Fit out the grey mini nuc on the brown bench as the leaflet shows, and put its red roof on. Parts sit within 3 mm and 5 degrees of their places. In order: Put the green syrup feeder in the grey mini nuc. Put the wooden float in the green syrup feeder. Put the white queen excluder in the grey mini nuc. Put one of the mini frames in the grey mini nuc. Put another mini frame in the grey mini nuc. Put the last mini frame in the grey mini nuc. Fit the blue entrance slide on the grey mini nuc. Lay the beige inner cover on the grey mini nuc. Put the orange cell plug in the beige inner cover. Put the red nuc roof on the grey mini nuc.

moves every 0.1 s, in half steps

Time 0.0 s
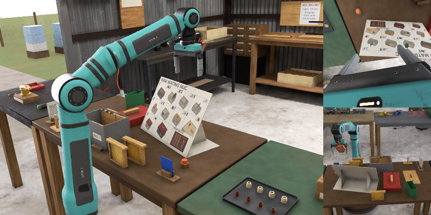C519 R526579584500600500427500568110

R498498499
B500504500
B499513500
B497526500
B495538500
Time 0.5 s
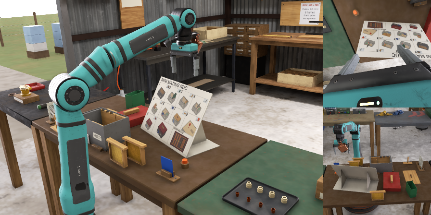C519 R523579588500600500427500568110

B494549500
B494557500
B494562501
B493564501
B493563500
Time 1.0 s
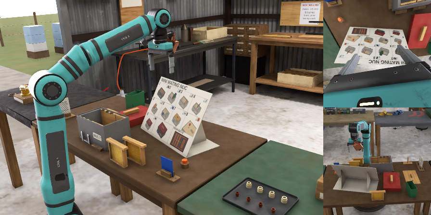C519 R498579606500600500426500568110

B493559500
B494553501
R499498497 B495544501
B497533500
B498520500
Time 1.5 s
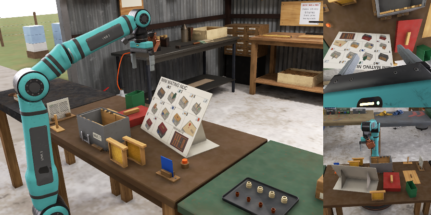C519 R475579623500600500426500568110

B499508500
hold
hold
hold
hold
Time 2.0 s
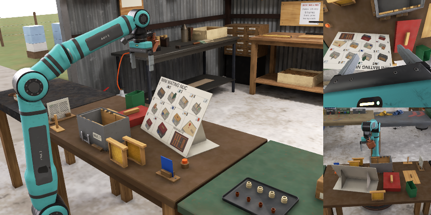C519 R475579623500600500426500568110

R492504516501500498460
R486512535503500497460
R476526566506498494460
R469534587509498492460
R464540604509496492461
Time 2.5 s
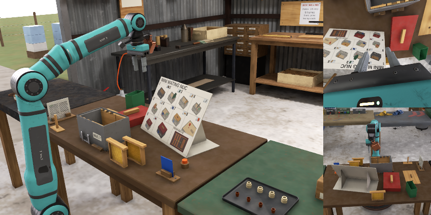C519 R471585635504600503426500567038

R461544611511496491500
R460546615511498491500
R460546615511498491500
R462546616511498491500
R462546616513496492500
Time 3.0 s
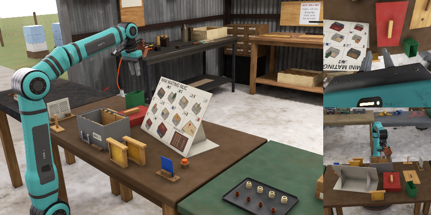C519 R463594659510599510424501565030

R460544615513496492500
R460546615513496492500
R462546616511498491500
R464548617511498491500
R464548615511498491500
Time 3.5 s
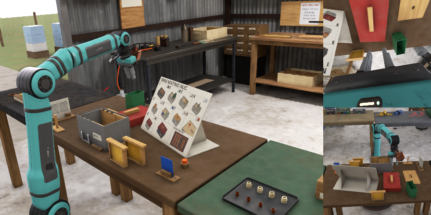C519 R454606689517597520423501564030

R464550615513496492500
R465550613513496492500
R467552613511496491500
R470556612511498491500
R470558610511498491500
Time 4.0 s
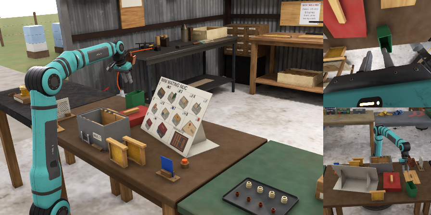C519 R446619715523593528421501562030

R475558601511498493500
R481558591510498495500
R492552569508498496500
R498544546
R503528522
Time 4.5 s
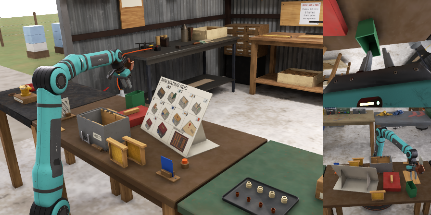C519 R443632733526591533421500561030

R504518508
R504508501
hold
R501498498
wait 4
R501494496
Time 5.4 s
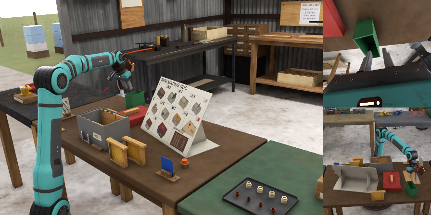C519 R443634734526591533421500561030

R502494494
hold
R499496496
hold
hold
R503512503
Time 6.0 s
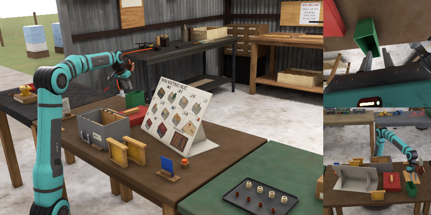C519 R444633733526591533421500561030

R508528509
R512544514
R512546514
R512544514
R512540514
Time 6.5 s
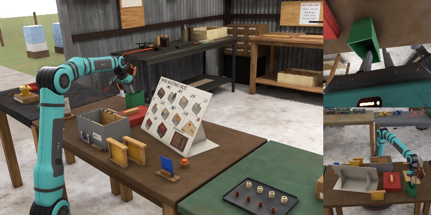C519 R446642737526591533421500561030

R510532509
R507520504
hold
hold
hold
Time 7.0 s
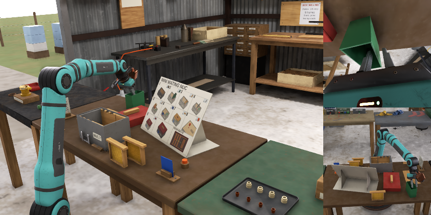C519 R447647738526591533421500561030

R501496498500498500470
hold
R501498498
hold
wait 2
R499478497
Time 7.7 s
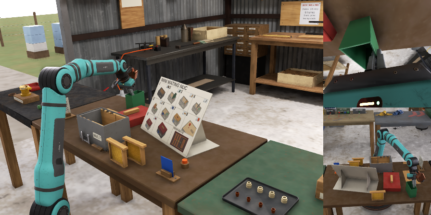C519 R447647738525591533420500560003

R498458493
R497426482
R497406465503502499500
R493396443
R488400420500504500500
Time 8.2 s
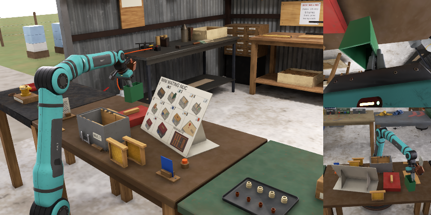C519 R446630731526590534421500561002

R488414403500504500500
R487428393500504500500
R486442384500504500500
R485452379498504499500
R484460377498504499500
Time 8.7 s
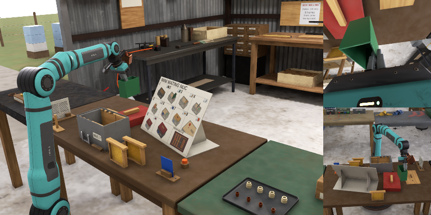C519 R443616709527590533422500563002

R484466375498504499500
R482472374500504500500
R483476372500504500500
R483480372500506500500
R483482372
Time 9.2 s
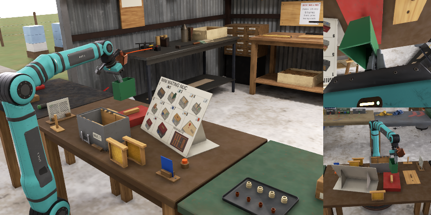C519 R439610678528590532425500566002

R483484372498504499500
R483486372498504499500
R481486372498506499500
R481488372
R481488372500504500500
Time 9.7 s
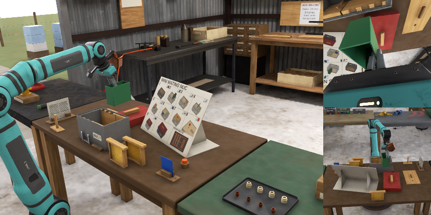C519 R435608648529590531427500568002

R483488372500504500500
R483490372500506500500
R483492372498506499500
R483496379
R484500389498504499500
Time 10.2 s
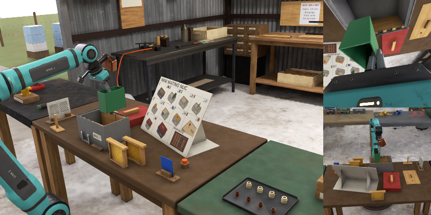C519 R432607622530590531429500571002

R486506413
R491514438
R496516467498502499500
R498514487
R501508498
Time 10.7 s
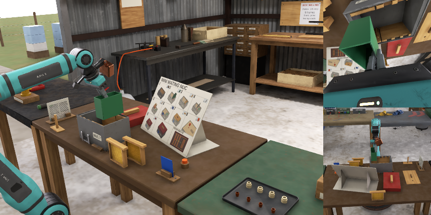C519 R430610609531590529431500572002

hold
R500500500
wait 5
R500500500
hold
hold
hold
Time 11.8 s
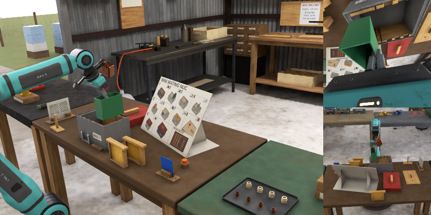C519 R430610609531590529431500572002

R500508500
R500520500
R498528499499500502500
R498532499
R500534500
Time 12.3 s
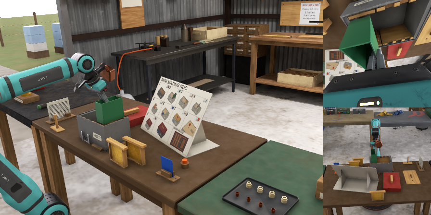C519 R430616610530591529431500572002

R500540500
R501542498
R499544497
R499554497
R500564500
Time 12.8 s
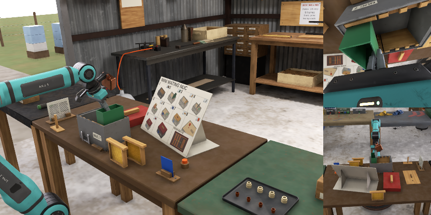C519 R430627609530591529431500572002

R500574500
R500578500
R499568497
R499554497
R499536497
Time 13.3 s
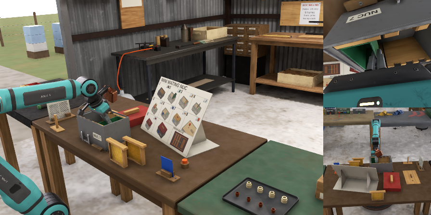C519 R430642609530591529431500572002

R500522500
R500510500
hold
hold
hold
R500500500500500500528
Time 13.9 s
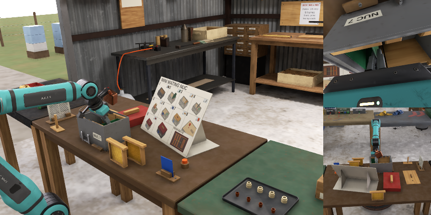C519 R430645609530591529431500572003

hold
hold
hold
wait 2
R500480500
R500458500
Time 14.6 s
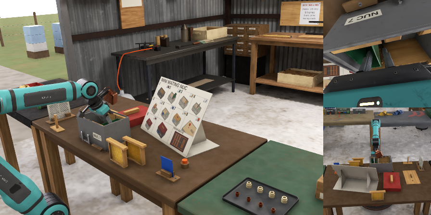C519 R430643610530591529431500572031

R498428499
R496406501
R485398508500492500500
R469408517500482500500
R448438531497470501500
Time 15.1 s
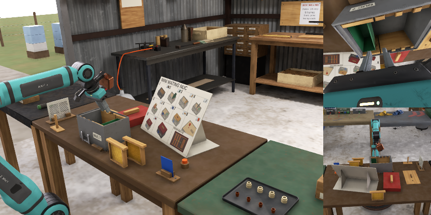C519 R428625611529591530427500569031

R430468540497462501500
R422492546499458502500
R419500547499456502500
R419504549499456502500
R419508549499456502500
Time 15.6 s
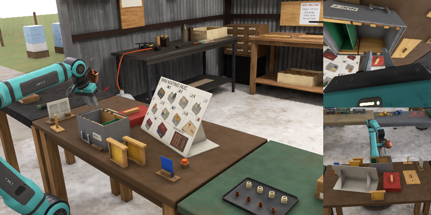C519 R411621621518591536410501543031

R417510547499456502500
R417512547499456502500
R417512547499456502500
R417514547499456502500
R417514547499456502500
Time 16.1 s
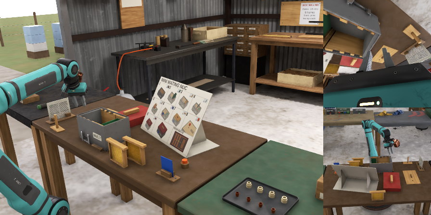C519 R390624633504592539400501506031

R417514547499454502500
R417514547499454502500
R418516545499456502500
R415518546499456502500
R415518546499456502500
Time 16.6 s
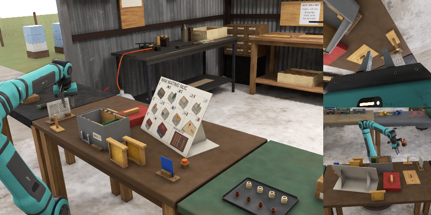C519 R372627643490592537404501471031

R415518546499456502500
R417520547499456502500
R421522543499458502500
R426526541499462502500
R441528533499470502500
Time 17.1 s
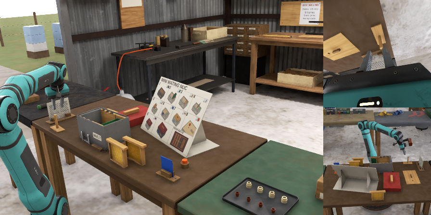C519 R354632653479593531419500442031

R458528526500480500500
R476524515500490500500
R487516508
R493508502
R496504499
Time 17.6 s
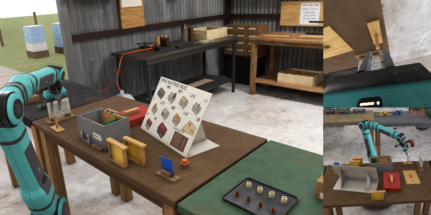C519 R349637657477593529423500437031

hold
hold
hold
R497510503500500500510
R494524506
R489538509
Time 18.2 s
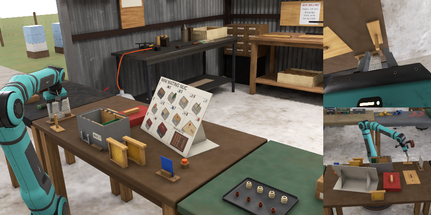C519 R349639657476593529423500437041

R488542511
R488538511
R489534509
R492524506
R495514503
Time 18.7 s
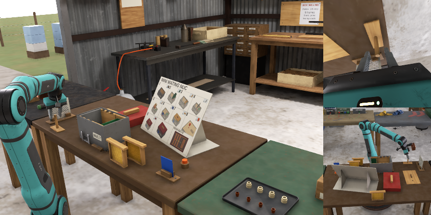C519 R347647660477593529423500437041

R497506501
hold
hold
R499498497
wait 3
R499498497500500500468
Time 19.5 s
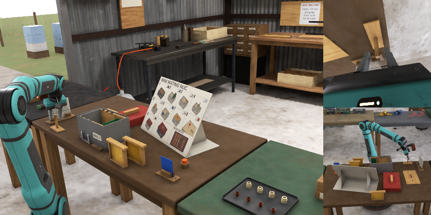C519 R346649660476593529423500437041

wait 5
R499498497500500500495
R498498499500500500504
hold
hold
R501498498
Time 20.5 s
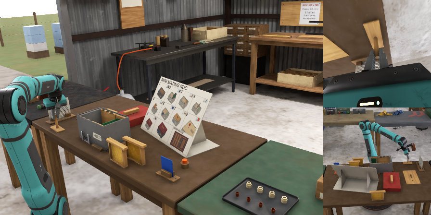C519 R346649660476593529423500437013

hold
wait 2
R499480497
R499458497
R504428495500502500500
R511404491500506500500
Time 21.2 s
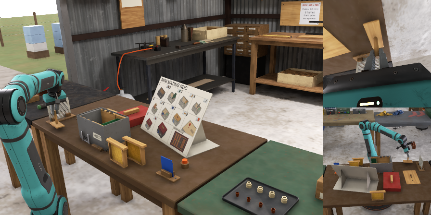C519 R347640660477593529422500437013

R525390483500512500500
R538386475500518500500
R554394463500526500500
R569406457500534500500
R578422450500540500500
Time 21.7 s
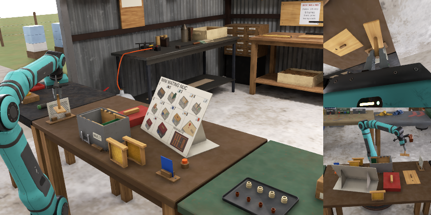C519 R357618654481593532413499450013

R585438446501542498500
R588454445501542498500
R588466443501544498500
R588476443499544497500
R588482443499544497500
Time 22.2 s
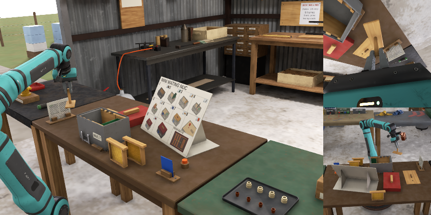C519 R379607640494593537401499485013

R590488443499544497500
R590494443498544499500
R590498445498544499500
R590500443499544497500
R590500443499544497500
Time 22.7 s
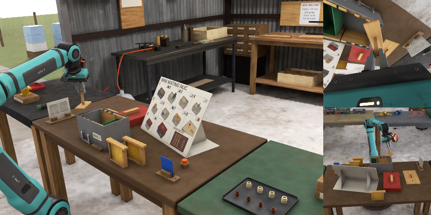C519 R399606627506593537402499520013

R591500441499544497500
R590502443499544497500
R591504441499544497500
R591506441499544497500
R589506441498544499500
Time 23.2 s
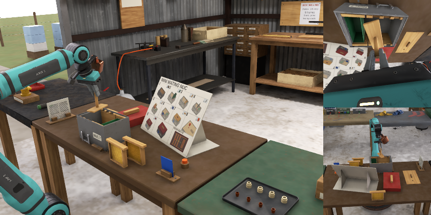C519 R420606614519593532415499552013

R585510446498542499500
R578512450499538497500
R561518461499530497500
R544520470499522497500
R524520485
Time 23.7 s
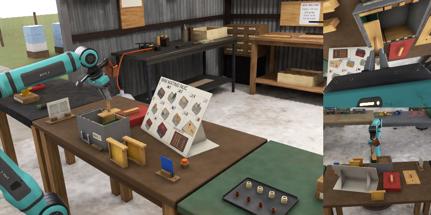C519 R434610604527593526430500571013

R511516493
R501510498
R500506500
hold
hold
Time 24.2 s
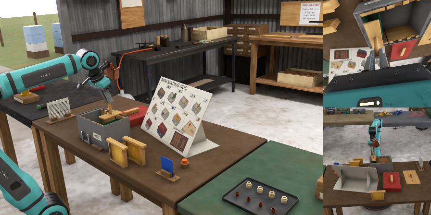C519 R435612604527593526431500572013

hold
R499512497
R499528497
R498542499499500502500
R498550499
R498552499
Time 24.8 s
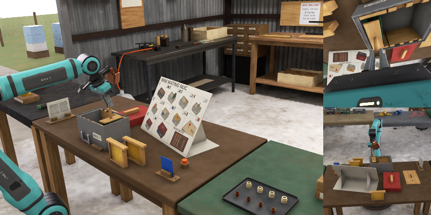C519 R435617604527593526431500572013

R499556497
R498564499
R500574500
R500580500
R499576497
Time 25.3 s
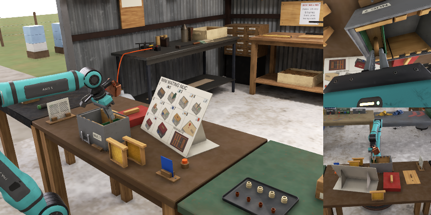C519 R435632604526593525431500572013

R499562497
R498546499
R500530500
R500518500
R500508500
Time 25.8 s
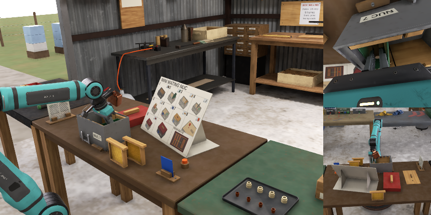C519 R435645604526593525431500572013

hold
hold
R499500497500500500510
R501500498500500500507
hold
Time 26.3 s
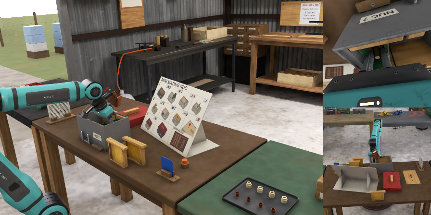C519 R435645604527593526431500572022

R500498500
hold
hold
R498480499
R500456500
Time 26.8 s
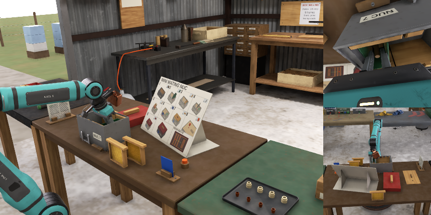C519 R434644604527593526431500572020

R500422500
R497400501
R480394517
R459408535
R441438552
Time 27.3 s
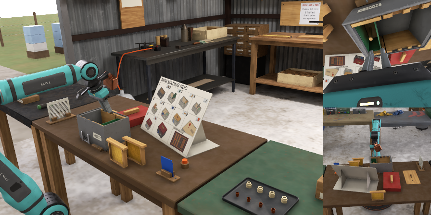C519 R430623608527593525431500572020

R429464563
R423482567
R420492571502500501500
R420496571
R417498572
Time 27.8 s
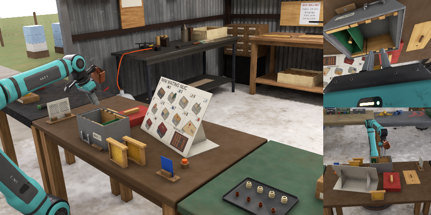C519 R414619622527593525431501572020

R417498574
R414498577502500501500
R411500580
R408502581
R405504585
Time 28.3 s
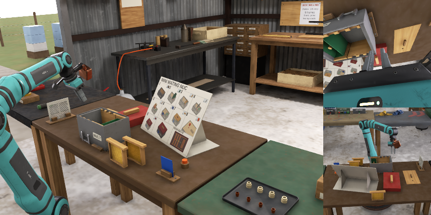C519 R395619640528592526431501572020

R400504587
R397506590
R399506591
R399506591502500501500
R399508589
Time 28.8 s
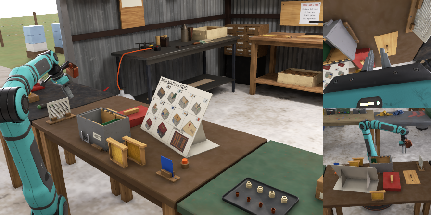C519 R372620660528592526431500573020

R399508589
R399508589
R401510590
R404512588
R409514584
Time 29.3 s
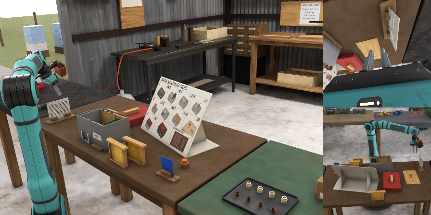C519 R347622683528592526431500573020

R424518572
R446520556
R469520536
R490516518
R500512506503500499500
